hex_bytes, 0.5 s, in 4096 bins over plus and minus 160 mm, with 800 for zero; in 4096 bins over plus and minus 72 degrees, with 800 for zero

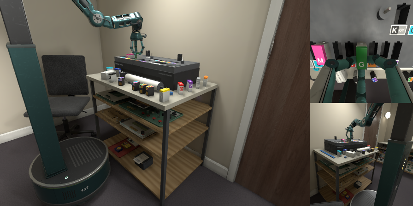R -135 130 1308, 2 100 1, 27 1 -96, 22, tips 0 -19 152, 18 10 152, -16 9 152. Base. Camera 1107, 1 38 92, 100 -2 0

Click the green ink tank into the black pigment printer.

800802890800800800F2F8008008008008007F3800800800800800800
